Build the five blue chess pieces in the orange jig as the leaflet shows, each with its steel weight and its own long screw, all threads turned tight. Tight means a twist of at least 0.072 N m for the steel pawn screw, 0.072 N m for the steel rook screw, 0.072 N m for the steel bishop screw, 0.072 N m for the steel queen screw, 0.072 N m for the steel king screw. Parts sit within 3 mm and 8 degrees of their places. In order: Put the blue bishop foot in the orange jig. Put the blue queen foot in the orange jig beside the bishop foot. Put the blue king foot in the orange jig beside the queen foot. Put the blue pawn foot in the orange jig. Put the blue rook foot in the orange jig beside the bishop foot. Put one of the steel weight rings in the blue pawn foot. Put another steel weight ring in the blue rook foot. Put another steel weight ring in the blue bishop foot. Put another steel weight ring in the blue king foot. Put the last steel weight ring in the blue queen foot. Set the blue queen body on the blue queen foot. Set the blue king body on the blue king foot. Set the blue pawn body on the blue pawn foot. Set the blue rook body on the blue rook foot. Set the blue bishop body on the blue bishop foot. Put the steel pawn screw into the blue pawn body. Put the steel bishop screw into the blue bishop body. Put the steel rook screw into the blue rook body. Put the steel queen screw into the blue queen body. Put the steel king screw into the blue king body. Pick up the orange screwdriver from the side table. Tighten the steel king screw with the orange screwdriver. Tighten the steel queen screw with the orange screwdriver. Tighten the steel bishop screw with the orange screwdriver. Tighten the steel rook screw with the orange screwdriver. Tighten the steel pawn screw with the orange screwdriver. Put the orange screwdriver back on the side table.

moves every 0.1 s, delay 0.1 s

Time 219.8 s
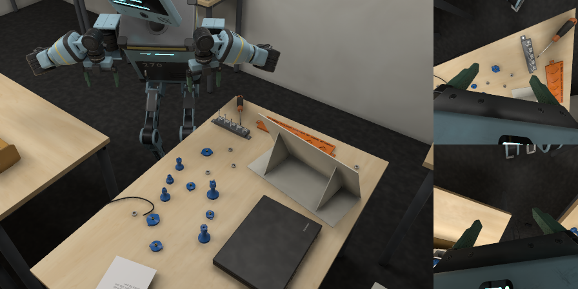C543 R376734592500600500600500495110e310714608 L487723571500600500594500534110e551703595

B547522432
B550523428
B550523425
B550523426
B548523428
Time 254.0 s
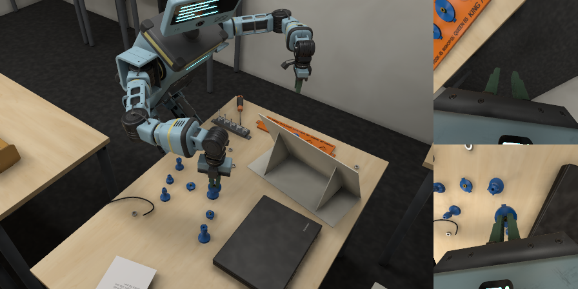C543 R498755471500600500598500481009e431714505 L596758623500600500498500600025e579708698

R504498546500504500500
R504498552500504500500
R505498554501504500500
R505499555501504500500
R505499555501504500500
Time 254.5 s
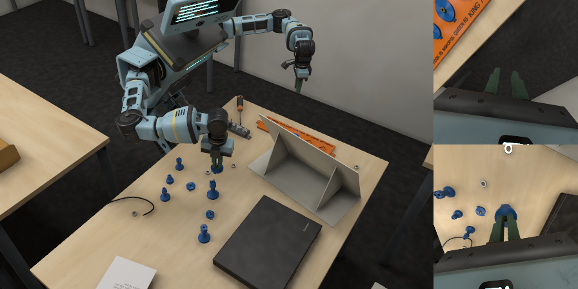C543 R501754495500600499597500475009e427715504 L596758623500600500498500600025e579708698

R505498555501504500500e506497500
R505498555501504500500
R506498555501504500500
R509499555501504500500
R513502553501504500500
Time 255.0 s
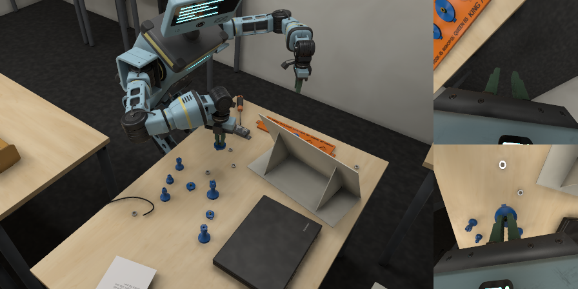C543 R504753525500600499595500467009e433715505 L596758623500600500498500600025e579708698

R518503551501504500500
R525505548500504500500e542497512
R530507545500504499500
R535509540501504499500
R539512536501504500500
